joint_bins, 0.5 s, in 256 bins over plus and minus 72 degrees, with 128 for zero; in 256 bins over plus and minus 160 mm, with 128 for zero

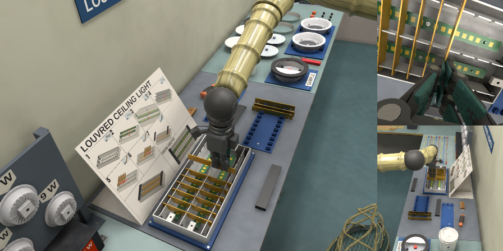R joints 102 14 67 97 99 69 -93, 697 125 86, 1 0 -100, -12 -99 0, 1. Torso joints 605. Camera 515 742 812, 31 -69 -66, -94 -34 -8

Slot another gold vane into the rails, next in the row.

128 128 128 128 128 128 128 0 128
